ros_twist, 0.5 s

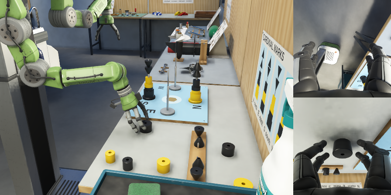R 510 -97 34, 42 2 -91, -4 100 0, 73, tips 18 -45 147, 18 44 147, -18 44 147, -18 -44 147. L 146 622 257, 0 0 -100, 97 23 0, 126, tips 18 74 147, 18 -74 147, -18 -74 147, -18 74 147. Base. Camera 715 -1093 598, -16 90 -40, 98 17 -1

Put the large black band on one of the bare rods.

right_twist: {linear: {x: 0.001, y: 0.001, z: -0.017}, angular: {x: 0.00, y: 0.00, z: 0.00}}
right_gripper: {position: 0.074}
right_thumb: {thumb_x: 0.000, thumb_y: 0.004, thumb_z: 0.000}
right_index: {index_x: 0.000, index_y: -0.003, index_z: 0.000}
right_middle: {middle_x: 0.000, middle_y: -0.003, middle_z: 0.000}
right_ring: {ring_x: 0.000, ring_y: 0.000, ring_z: 0.000}
left_twist: {linear: {x: 0.000, y: 0.000, z: 0.000}, angular: {x: 0.00, y: 0.00, z: 0.00}}
left_gripper: {position: 0.126}
left_thumb: {thumb_x: 0.000, thumb_y: 0.000, thumb_z: 0.000}
left_index: {index_x: 0.000, index_y: 0.000, index_z: 0.000}
left_middle: {middle_x: 0.000, middle_y: 0.000, middle_z: 0.000}
left_ring: {ring_x: 0.000, ring_y: 0.000, ring_z: 0.000}
cmd_vel: {linear: {x: 0.000, y: 0.000}, angular: {z: 0.000}}
